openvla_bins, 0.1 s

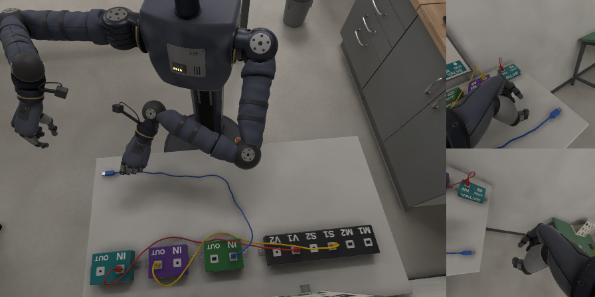R -524 -30 837, -1 43 90, -38 83 -40, 14, tips 15 26 124, 15 67 126, 7 43 74, -10 40 66, -21 39 60. L -328 60 926, -48 48 74, 11 -80 59, 14, tips 15 -26 124, 15 -67 125, 7 -43 74, -10 -40 66, -21 -39 60. Base. Camera 985, 1 -43 -90

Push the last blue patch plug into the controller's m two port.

128 128 128 128 128 128 37 128 128 128 128 128 128 128 128 128 128 128 128 128 128 128 118 128 137 135 117 125 38 128 128 128 128 128 128 128 128 128 128 128 128 128 128 128 128 128 128
